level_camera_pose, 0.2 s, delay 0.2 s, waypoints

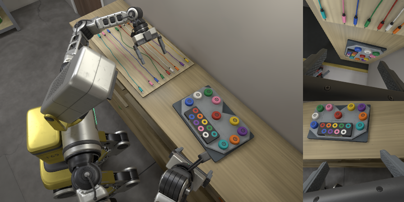R 137 742 204, 42 77 48, 75 0 -66, 110. L 2 781 714, 41 64 -65, 84 0 54, 110. Base. Camera 928, -1 86 51, 100 1 0
R534685301542577548575500434110 L500695428541564435584500554110 B500500500

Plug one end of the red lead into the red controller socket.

R534685301543576548575500433110 L501695428541564435584500554110 B529501553
